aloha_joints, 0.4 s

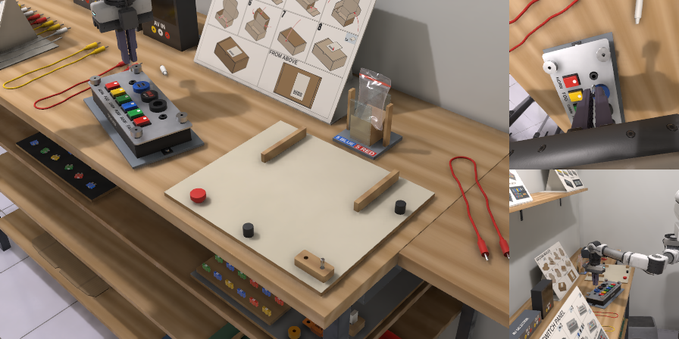R joints -73 94 82 100 84 98 82, 707 204 116, -1 0 -100, 94 -33 -1, 5. Torso joints 633. Base. Camera -36 -823 736, 59 54 -60, 66 -75 -4
[-1.282, 1.642, 1.436, 1.742, 1.473, 1.702, 1.436, 0.05, 0.633, 0.000, 0.000, 0.000]

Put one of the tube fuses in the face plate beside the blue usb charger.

[-1.285, 1.637, 1.446, 1.728, 1.487, 1.693, 1.455, 0.06, 0.633, 0.000, 0.000, 0.000]
